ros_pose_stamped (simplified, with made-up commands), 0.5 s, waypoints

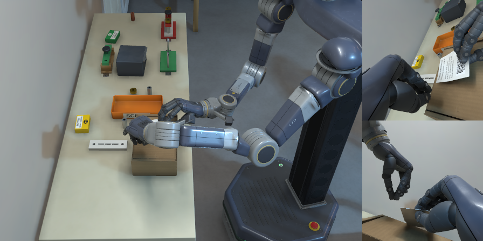R 558 71 128, 87 27 -41, 46 -12 88, 0, tips 15 41 123, 21 52 125, 4 55 124, -12 59 121, -28 53 109. L 643 132 141, 9 -25 -97, -34 90 -26, 0, tips 14 -39 124, 22 -48 125, 4 -49 125, -12 -51 122, -28 -90 109. Base. Camera 765 1081 1140, -18 -70 -69, -97 25 0
right_pose: {position: {x: 0.5585, y: 0.0713, z: 0.1278}, orientation: {x: 0.580, y: 0.609, z: 0.473, w: 0.263}}
right_gripper: {position: 0.0000}
right_thumb: {thumb_x: 0.0150, thumb_y: 0.0413, thumb_z: 0.1231}
right_index: {index_x: 0.0208, index_y: 0.0516, index_z: 0.1249}
right_middle: {middle_x: 0.0044, middle_y: 0.0552, middle_z: 0.1239}
right_ring: {ring_x: -0.0120, ring_y: 0.0594, ring_z: 0.1207}
right_little: {little_x: -0.0279, little_y: 0.0531, little_z: 0.1087}
left_pose: {position: {x: 0.6425, y: 0.1319, z: 0.1412}, orientation: {x: -0.178, y: 0.975, z: -0.130, w: 0.021}}
left_gripper: {position: 0.0000}
left_thumb: {thumb_x: 0.0141, thumb_y: -0.0389, thumb_z: 0.1238}
left_index: {index_x: 0.0216, index_y: -0.0481, index_z: 0.1248}
left_middle: {middle_x: 0.0039, middle_y: -0.0494, middle_z: 0.1252}
left_ring: {ring_x: -0.0120, ring_y: -0.0509, ring_z: 0.1218}
left_little: {little_x: -0.0276, little_y: -0.0904, little_z: 0.1088}
base: {forward: 0.0000, left: 0.0000, turn_left: 0.000}

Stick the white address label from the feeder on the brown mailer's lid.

right_pose: {position: {x: 0.5502, y: 0.0732, z: 0.1105}, orientation: {x: 0.582, y: 0.611, z: 0.471, w: 0.257}}
right_thumb: {thumb_x: 0.0159, thumb_y: 0.0487, thumb_z: 0.1209}
right_index: {index_x: 0.0202, index_y: 0.0453, index_z: 0.1225}
right_middle: {middle_x: 0.0038, middle_y: 0.0535, middle_z: 0.1230}
right_ring: {ring_x: -0.0120, ring_y: 0.0597, ring_z: 0.1207}
right_little: {little_x: -0.0278, little_y: 0.0526, little_z: 0.1096}
left_pose: {position: {x: 0.6308, y: 0.0511, z: 0.1081}, orientation: {x: -0.178, y: 0.975, z: -0.129, w: 0.022}}
left_thumb: {thumb_x: 0.0148, thumb_y: -0.0430, thumb_z: 0.1224}
left_index: {index_x: 0.0210, index_y: -0.0494, index_z: 0.1249}
left_middle: {middle_x: 0.0040, middle_y: -0.0498, middle_z: 0.1247}
left_little: {little_x: -0.0273, little_y: -0.0906, little_z: 0.1089}
base: {forward: 0.0006, left: 0.0005, turn_left: 0.000}
